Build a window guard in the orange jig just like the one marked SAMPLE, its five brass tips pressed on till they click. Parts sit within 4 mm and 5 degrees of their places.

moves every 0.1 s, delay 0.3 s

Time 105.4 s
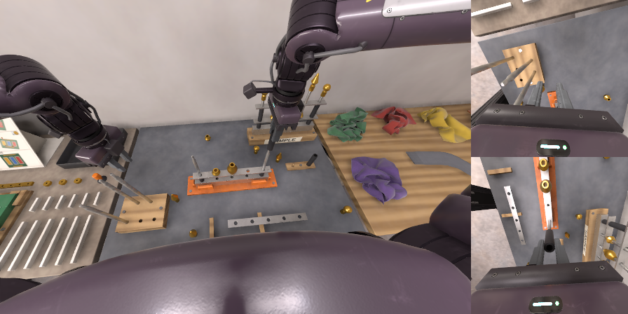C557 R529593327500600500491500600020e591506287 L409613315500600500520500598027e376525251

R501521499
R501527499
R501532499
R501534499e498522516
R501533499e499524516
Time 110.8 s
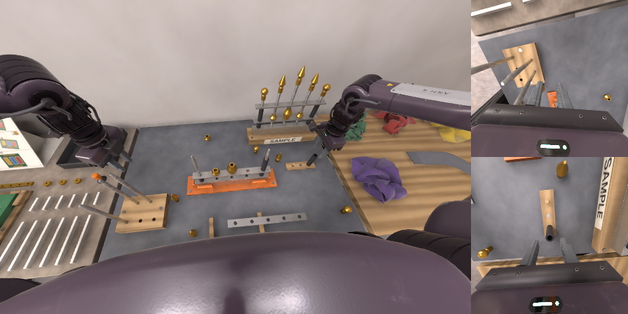C557 R589640345500600500491500600043e616540282 L409613315500600500520500598027e375525251

R500520499500501500460e496510507
R500517499500500500460e496506506
R500512499500500500460e498508504
R500506499500500500464e499505503
hold
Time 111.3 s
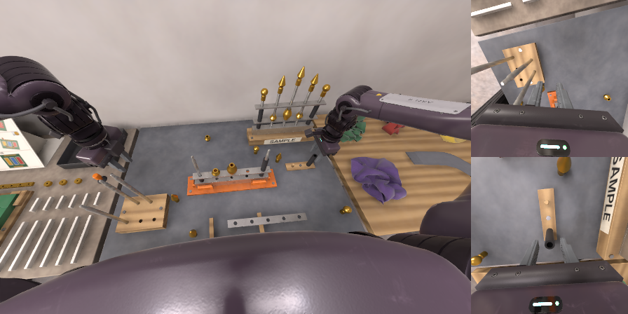C557 R589648345500600500491500600043e615545283 L409614315500600500520500598027e375525251

hold
hold
hold
hold
hold
R500491498
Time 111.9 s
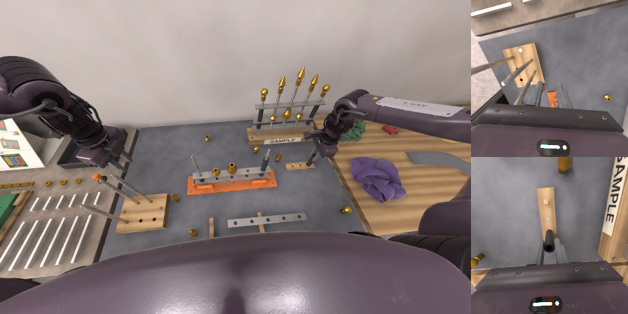C557 R589651345500600500491500600020e615547284 L409614315500600500520500598027e375525251

R500479498
R499465499
R498456499
R491451499
R483451500e496483502
R470458501500500500500e489480510
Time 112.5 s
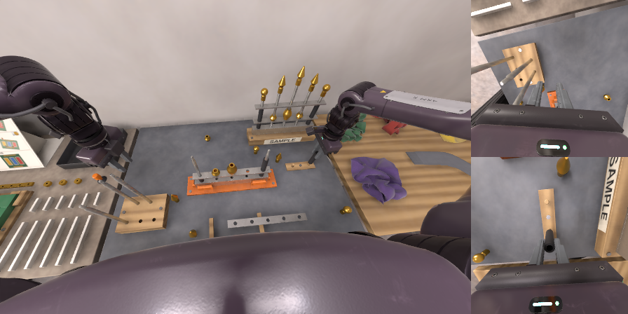C557 R589643345500600500491500600020e616545281 L409614315500600500520500598027e375525251

R459467502e482475516
R452475502e475472521
R450481502e474479522
R448484502e471481522
R449485501e467479521
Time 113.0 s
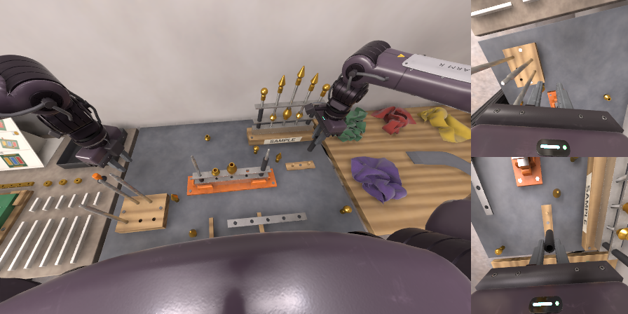C557 R579621346500600500491500600020e613534284 L409613315500600500520500598027e375525251

R449484501e466482520
R449484500e464482518
R449484498e463483515
R450483495e464486513
R450483491e462484509
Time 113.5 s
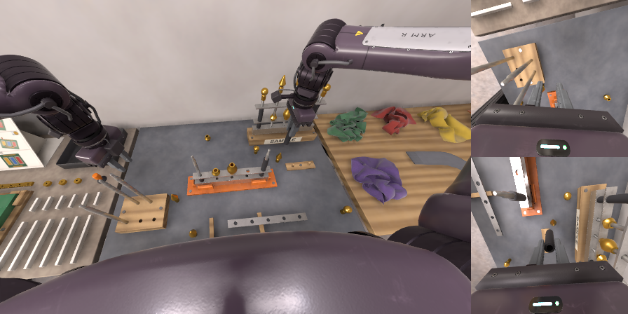C557 R549610348501600500491500600020e597523294 L409613315500600500520500598027e375525251

R451484489e462485507
R452484486e464490507
R452484484e463487503
R453484481e462485499
R455484479e464489499
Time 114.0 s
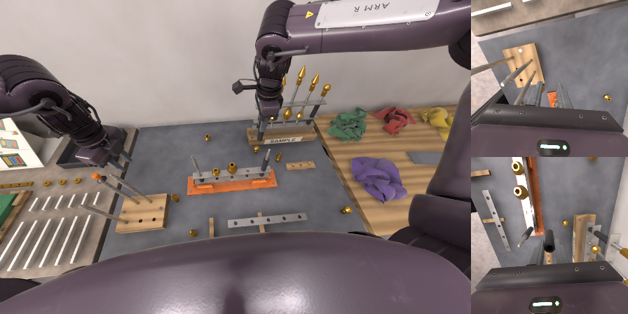C557 R520601345501600500491500600020e578513300 L409613315500600500520500598027e376525251

R456484477e465492498
R456484476e463488493
R456484476e462489491
R456484476e462494492
R458485476500500500500e462497492
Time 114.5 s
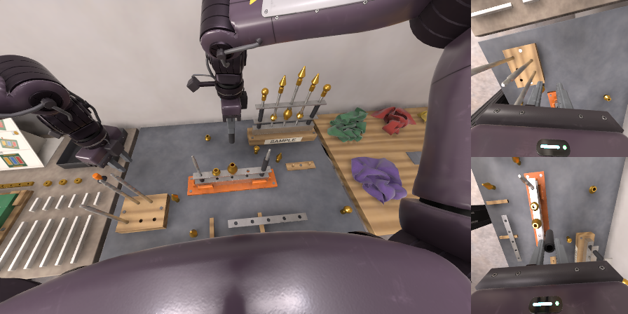C557 R497594336501600500491500600020e559507300 L409614315500600500520500598027e376525251

R461486478e464498490
R470489483e471496488
R481492488e479494487
R492495494e489496492
hold
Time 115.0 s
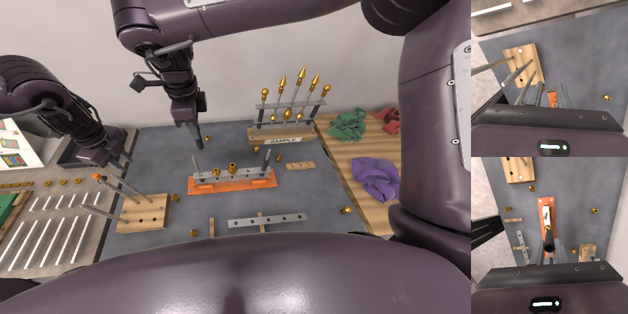C557 R470586323501600500491500600020e540502295 L410614315500600500520500598027e376525251

hold
hold
hold
hold
hold
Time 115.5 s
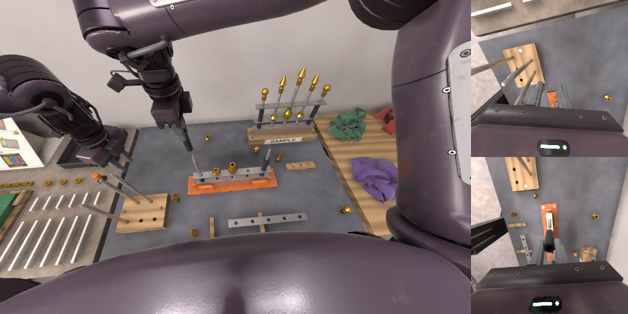C557 R464584321501600500491500600020e535500292 L410613315500600500520500598027e376525251

R503499498
hold
hold
hold
R501499499
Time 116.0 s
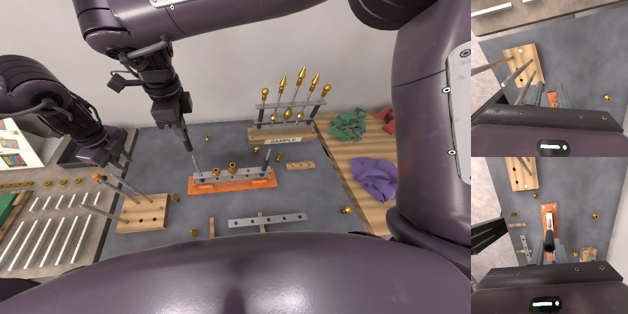C557 R464584320501600500491500600020e535500292 L410614315500600500520500598027e376525251

hold
hold
hold
hold
hold
R502507499
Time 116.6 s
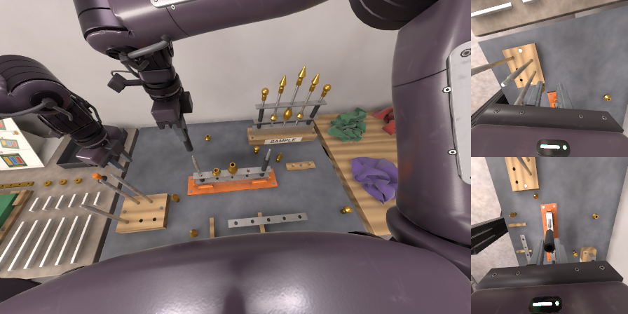C557 R464584320501600500491500600020e535500292 L410614315500600500520500598027e376525251

R502515499
R502519499500500501500
R501518499
R501515499
R502512499
R502513498
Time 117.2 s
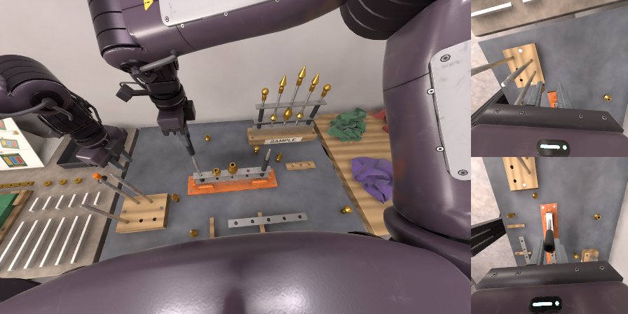C557 R465590321500600500491500600020e536503294 L410614315500600500520500598027e376525251

R501516499
R501519499
R502522499
R502527498e494513506
R502531498e492515507
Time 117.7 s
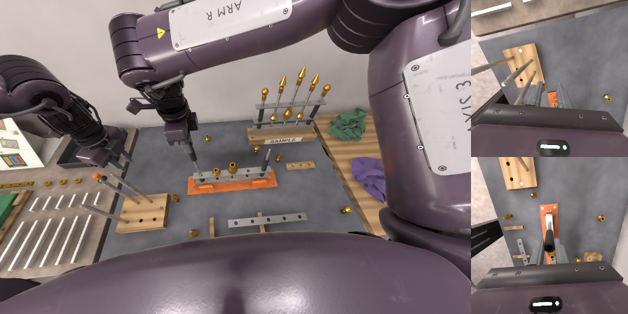C557 R464598321500600500491500600020e535507298 L410613315500600500520500598027e376525251

R502533499e492518508
R501533499
R501531499
R502527499
R502520499
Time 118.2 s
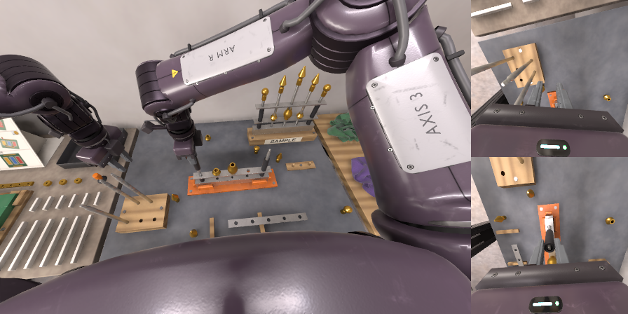C557 R465616321500600500491500600020e533515302 L410613315500600500520500598027e376525251

R501512499
R501505498
R502501499
hold
hold
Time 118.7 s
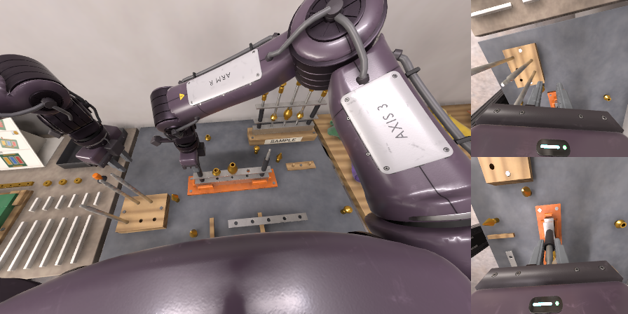C557 R465628320500600500491500600020e531523305 L410613315500600500520500598027e376525251

R501500499500500500516
hold
hold
hold
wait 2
R502497499
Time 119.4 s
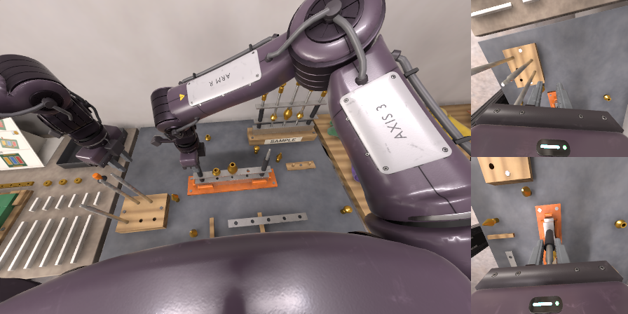C557 R465628321500600500491500600030e531523305 L410613315500600500520500598027e376525251

R502488499
R501477499
R501466499e502481492
R503460498e504477490
R512460499
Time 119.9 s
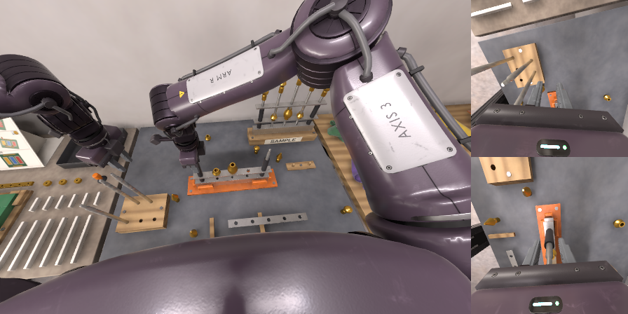C557 R465625321500600500491500600036e531522305 L410613315500600500520500598027e376525251

R523466501
R539481503
R551495504
R556501505e544494501
R556501505e543494497
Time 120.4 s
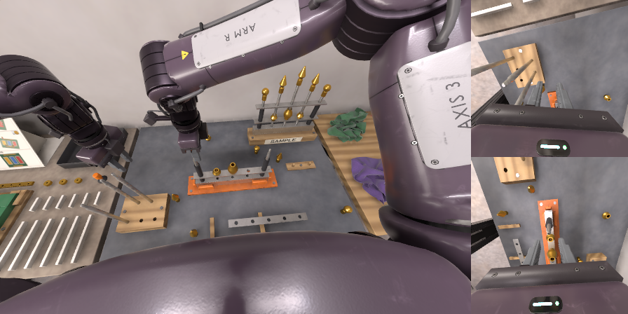C557 R472606321500600500491500600036e539510301 L410614315501600500520499598027e377525251

R555501503e543497495
R554501503e542499492
R555501504e542500489
R556501504e541501487
R556501504e540504486
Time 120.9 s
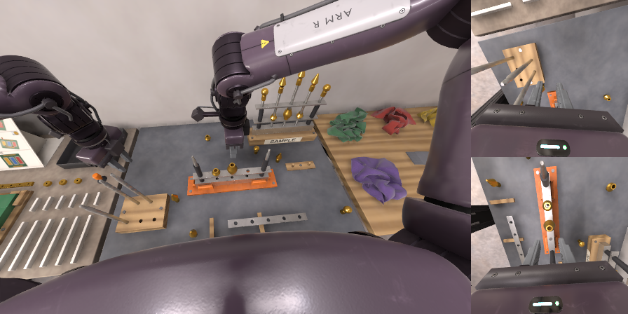C557 R498606323499600500491500600036e565507300 L410614315500600500520500598027e376525251

R555501504e542513487
R556501505e541516485
R556502505e537512481
R556502504
R554503503
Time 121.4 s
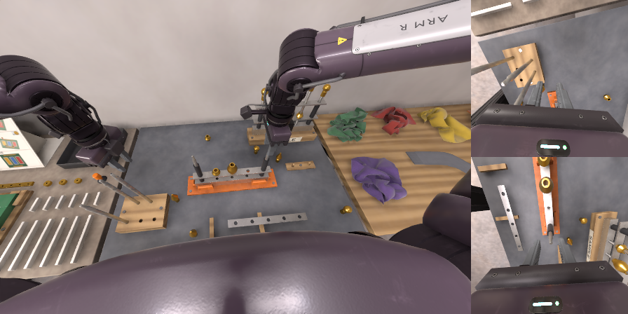C557 R528607326499600500491500600036e590509292 L409614315500600500520500598027e376525251

R552510504e529523483
R548520504e524526488
R536533503e516527496
R522540502e510530504
R510535500e505526507
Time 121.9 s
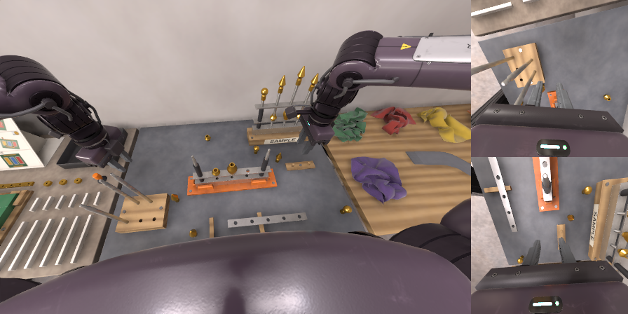C557 R560611329499600500491500600036e610518279 L409613315500600500520500598027e375525251

R503524499501500499500e500515507
R500511499
hold
hold
hold
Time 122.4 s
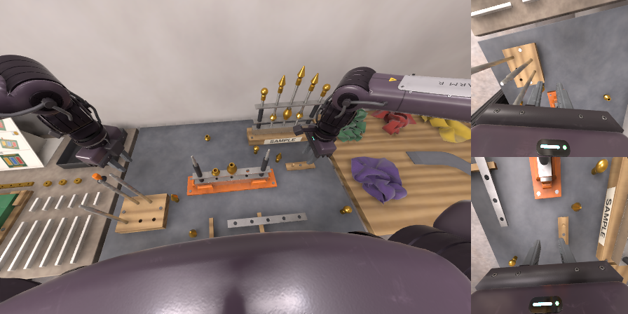C557 R569627329500600500491500600036e615532278 L409613315500600500520500598027e375525251

R500500499
hold
hold
R499500499
hold
